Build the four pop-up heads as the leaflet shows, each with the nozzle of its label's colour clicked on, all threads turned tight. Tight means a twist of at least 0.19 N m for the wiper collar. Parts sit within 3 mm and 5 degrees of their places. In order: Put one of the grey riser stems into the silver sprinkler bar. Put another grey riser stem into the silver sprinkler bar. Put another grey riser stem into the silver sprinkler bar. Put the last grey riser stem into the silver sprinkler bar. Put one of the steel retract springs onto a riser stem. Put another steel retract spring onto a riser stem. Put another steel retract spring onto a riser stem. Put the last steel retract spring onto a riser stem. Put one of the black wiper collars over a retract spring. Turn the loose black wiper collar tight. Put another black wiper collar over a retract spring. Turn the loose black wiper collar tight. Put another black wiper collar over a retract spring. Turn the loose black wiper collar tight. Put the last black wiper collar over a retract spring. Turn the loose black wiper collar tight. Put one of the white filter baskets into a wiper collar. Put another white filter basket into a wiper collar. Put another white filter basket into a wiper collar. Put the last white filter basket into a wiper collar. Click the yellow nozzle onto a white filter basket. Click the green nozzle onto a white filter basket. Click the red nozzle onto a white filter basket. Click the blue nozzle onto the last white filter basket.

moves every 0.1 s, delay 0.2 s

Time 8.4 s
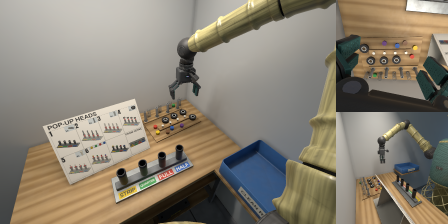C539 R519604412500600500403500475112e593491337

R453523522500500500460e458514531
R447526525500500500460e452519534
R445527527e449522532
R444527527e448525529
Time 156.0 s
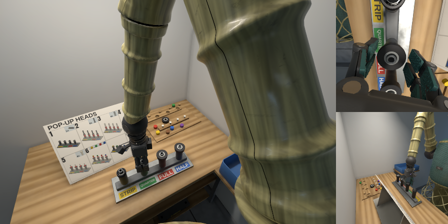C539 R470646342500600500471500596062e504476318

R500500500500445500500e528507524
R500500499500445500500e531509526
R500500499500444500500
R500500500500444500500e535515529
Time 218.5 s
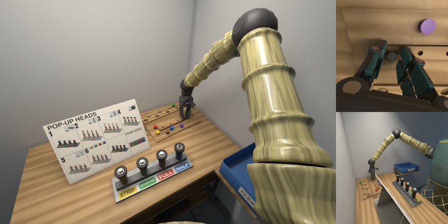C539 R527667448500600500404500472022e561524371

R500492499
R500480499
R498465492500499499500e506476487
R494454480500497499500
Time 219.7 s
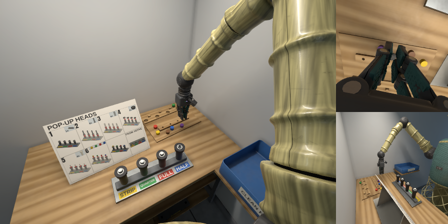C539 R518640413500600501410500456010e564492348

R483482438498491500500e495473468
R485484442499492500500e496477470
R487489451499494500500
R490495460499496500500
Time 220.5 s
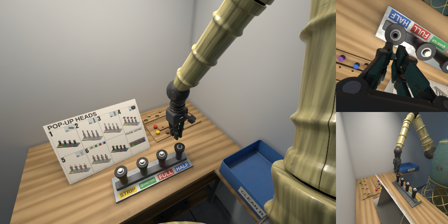C539 R507630368500600501421501438010e557472326

hold
hold
R505500495
R510501492
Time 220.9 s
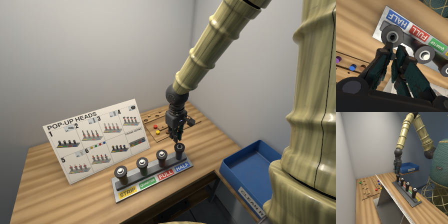C539 R507632367500600500422500437010e555473327

R512501491
R511501492
R507502494
R503503497
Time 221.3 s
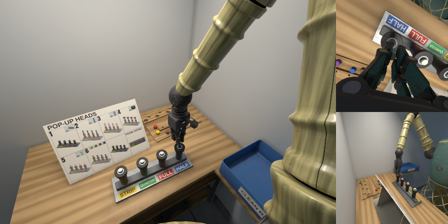C539 R510633365500600500422500437010e557472325

R501505499
R500508500
R500512500
R499514500
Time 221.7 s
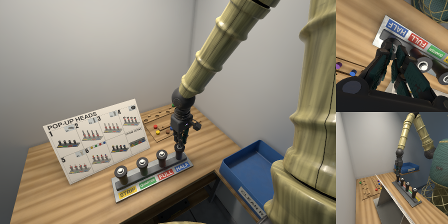C539 R512634363500600500422500437010e557472325

R499511499
R500506500
hold
hold
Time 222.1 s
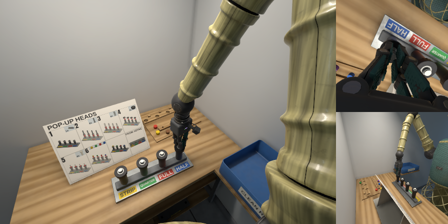C539 R512640363500600500422500437010e552474329

hold
R499500499500500500516
hold
hold
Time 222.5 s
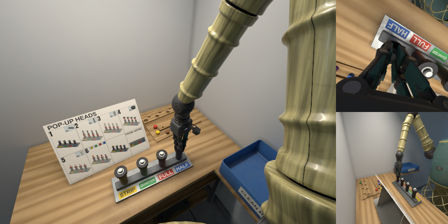C539 R512640363500600500422500437010e552474329

hold
R500499500
R500490500
R499478501500501500500e519492486
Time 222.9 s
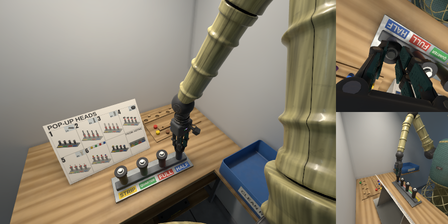C539 R512640363500600500422500437026e552474329

R492474513500507500500e516493488
R483477529500514500513e502499498
R473496543500520500500e480509516
R468517550500524500500e461521532
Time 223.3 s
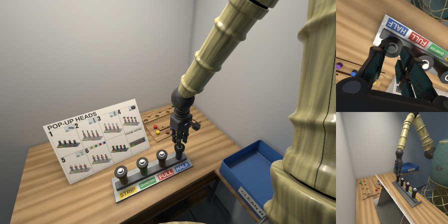C539 R511633365500600500420500441026e556472326

R467530553500527500500e452529538
R467531554501528500500e452533536
R467531553501527500500
R467531552501526500500
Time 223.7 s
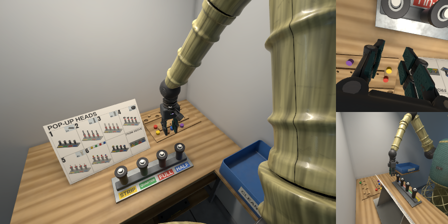C539 R500635382500600499406500466039e543479336

R471536545501524500500
R477542536501520500500
R487538521501513501500
R496529508501506501500
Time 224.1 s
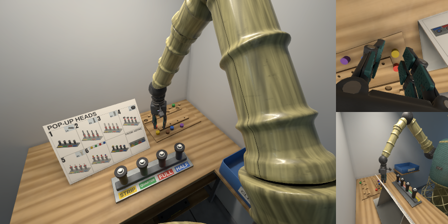C539 R485650407501600499400501510039e525495350

R500516501502502500500
hold
hold
hold
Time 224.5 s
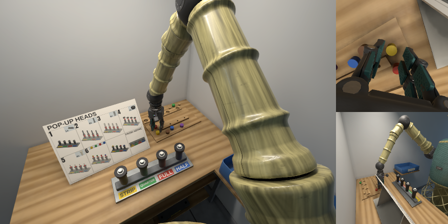C539 R481663412500600499402500522039e517506356

hold
hold
R501505499
R501511498
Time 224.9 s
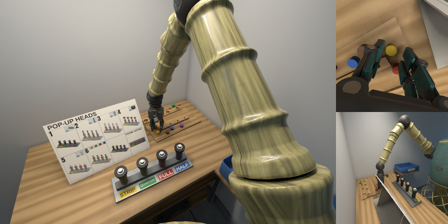C539 R481663412500600500402500522039e516506356

R501517499
R500519500
R500514499
R500506500500500500473
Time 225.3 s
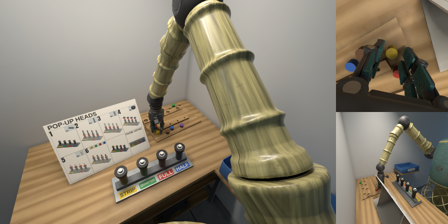C539 R481666412500600500402500522039e515509358

hold
hold
hold
R499498500
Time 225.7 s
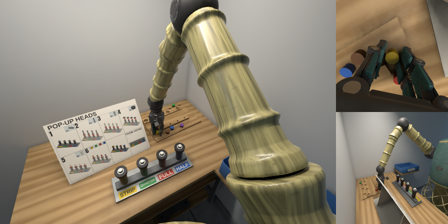C539 R482671412500600500402500522022e515511359

R499488500
R499475499e511483492
R498458496500498500500e516471484
R497445492500496500500e515463476
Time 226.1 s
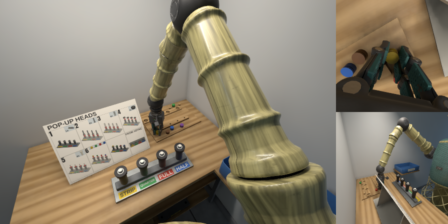C539 R481669412500600500402500522022e515510358

R491440482500495500500
R485443471499494500500
R479455459499493500500
R476467450499492500500
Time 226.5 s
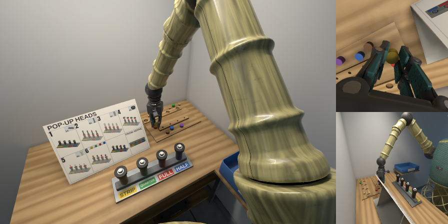C539 R479648408500600501401500517022e521495348

R473479443499491500500
R470487440499491500500
R470492439499491500500
R470493439499492500500e484485470
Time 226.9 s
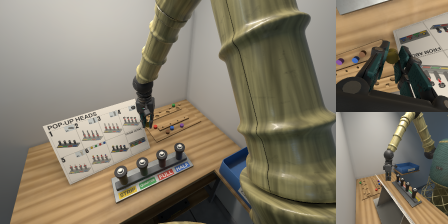C539 R470633388500600501400500505022e519481332

R471494439499492500500e484487470
R471494440499492500500e484488470
R472495444499493500500e485490472
R476498450499495501500e485493477
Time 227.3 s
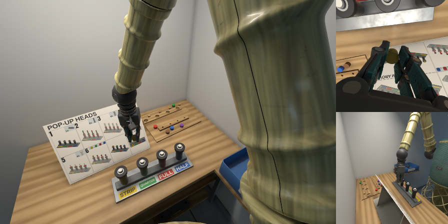C539 R457629361500600501400500493022e510473318

R482508462499496501500e483500487
R488517475499497501500e482506498
R493520487499498500500e485509505
R497515496
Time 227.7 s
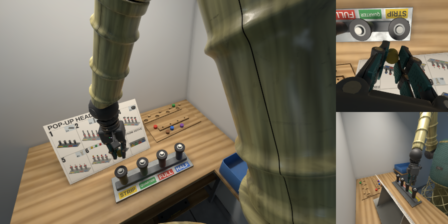C539 R448629341500600501401500484022e502471307

R499508499
hold
hold
R503500494
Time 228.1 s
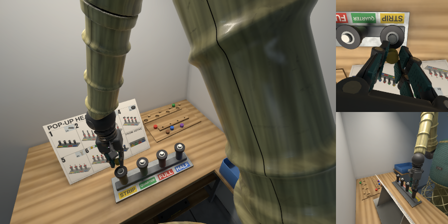C539 R446636337500600500402500482022e497474308

R506501488
R506501486
R506502487
R504503492
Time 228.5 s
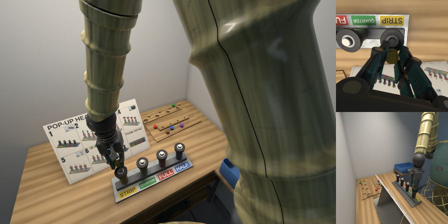C539 R447636335500600500402500483022e497473307

R502505496
R500506498
R500507499
R500508500
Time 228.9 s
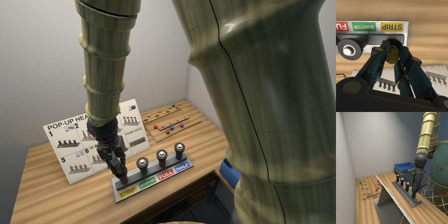C539 R449637331500600500402500483022e496473305

R500507500
R500504500
hold
hold
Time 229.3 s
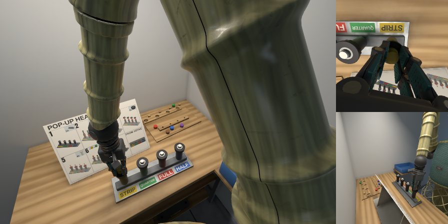C539 R449641331500600500402500483022e494474307

R500503500
R500507500
R500509499
R500512499
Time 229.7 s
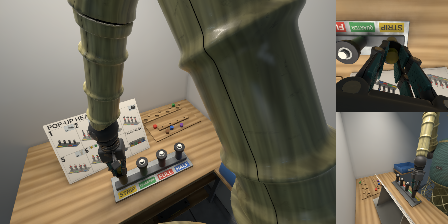C539 R449641331500600500402500483022e493475307

R500514500
R500515500
hold
R500514500
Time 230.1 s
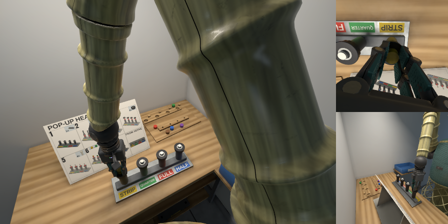C539 R449642331500600500402500483022e492475307

R500508500
R500503500
R500499499
R500496499
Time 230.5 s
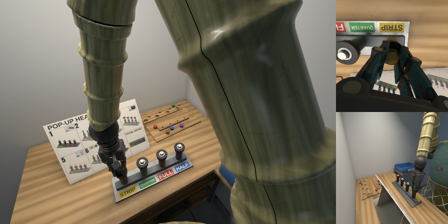C539 R449641331500600500402500483021e493475307

R500496500
R500497500
hold
hold
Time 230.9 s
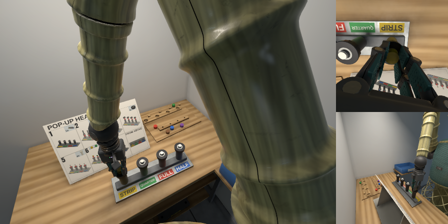C539 R449641331500600500402500483021e493475306

R500498500
R500500500500500500516
hold
hold
hold
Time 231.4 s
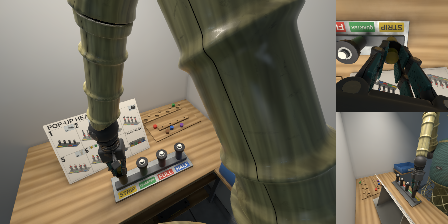C539 R449641331500600500402500483022e493475307

R500498499
R500489499
R501477502500499500500
R507469515500498500500
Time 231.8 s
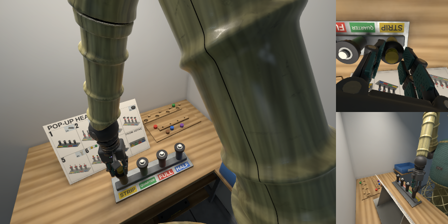C539 R449640331500600500402500483038e494474306

R514469531500497500492
R520485548500495500500e536499527
R523503558500494500500
R525513562500494499500
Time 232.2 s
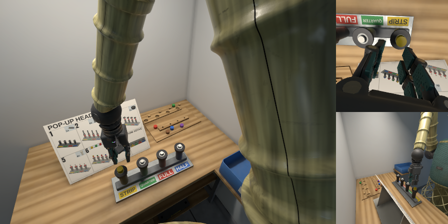C539 R453628340500600500402500479030e505469306

R525514562500494499500
R526514561501493500500
R527514561501493500500
R526514562501493500500e526524539
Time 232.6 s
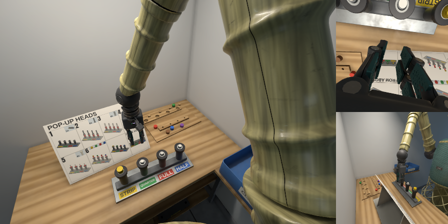C539 R463632366500600499405500470030e518475324

R525514562501492499500e527526537
R525514561501492499500
R525513561501492500500
R525513562501492500500
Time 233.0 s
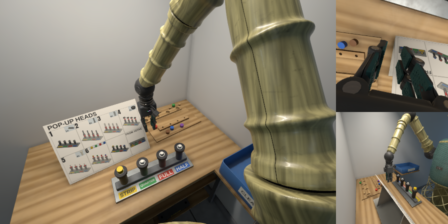C539 R473637390500600499408499460030e530486341

R525514562501492500500
R525514562501492500500
R525513561501492500500
R525513561501493499500e518538526
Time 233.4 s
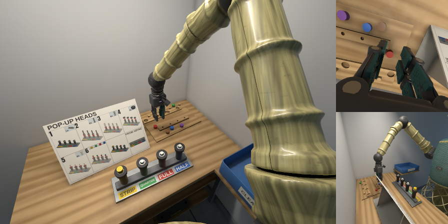C539 R485643420500600499414499448030e541499356

R524514561501493499500
R524514562501493500500
R524513562501493500500
R524513561502493500500
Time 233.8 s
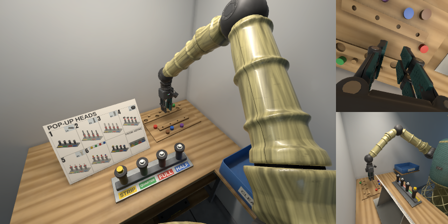C539 R496649446500600499420499439030e549516367

R524514560502494500500
R521517556501495500500
R518520548501496500500
R510522529
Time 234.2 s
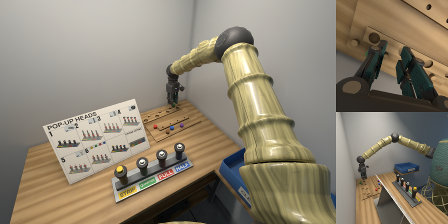C539 R507654473500600499426499432030e552536377

R502520511502499500500
R498511501502499500500
R497503499
hold
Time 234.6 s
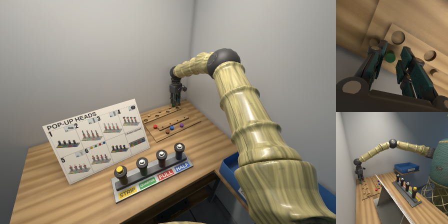C539 R511662483500600499428499430030e549553381

hold
hold
hold
hold
R499498499
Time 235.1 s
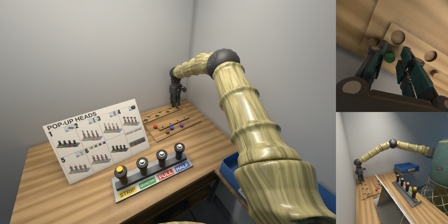C539 R511663483500600500429500430030e549554381

hold
R499499500
hold
hold
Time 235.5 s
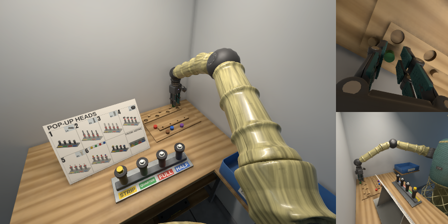C539 R511663483500600500429500430030e549553381

R499505500
R499510501
R499513501
R499512500
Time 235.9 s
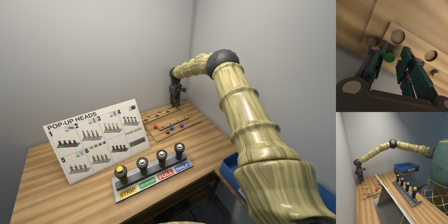C539 R511665483500600500429500430030e548554382

R500508500
R500503500500500500482
R499501499
hold
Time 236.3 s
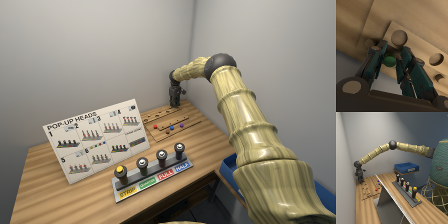C539 R510669484500600500429500430030e547558382

hold
R500499499
R500489500e505494498
R500476499e507485497
R497461491500499500500e509468493
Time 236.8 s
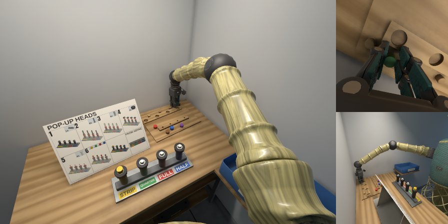C539 R510669483500600500429500430023e547558382

R493454479500498500500e510454489
R488462462500497500500e513446484
R483476447499496500500e514447481
R481486439499495500500e511451480
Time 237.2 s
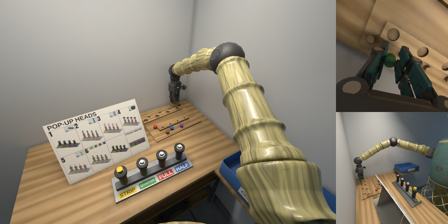C539 R509655479500600500430500429023e551545379

R481489437499495500500e507456480
R480489437499495500500e503459479
R480489437499495499500e500463480
R480489437498495500500
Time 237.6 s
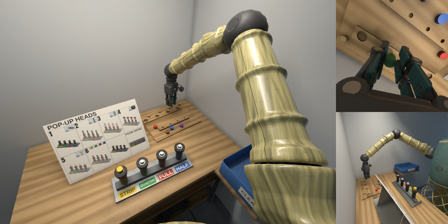C539 R502647455500600501435500424023e556523370

R480490437498495500500
R480490437499494500500
R479490437499494500500
R479489437499495500500
